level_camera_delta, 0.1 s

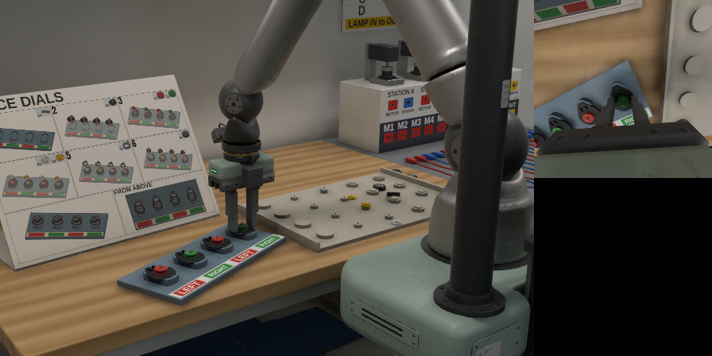R -46 469 1253, 0 100 0, 82 0 58, 29. Base. Camera 507, 0 29 96, 100 0 0

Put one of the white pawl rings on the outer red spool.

R500494500500500500506 B500500500
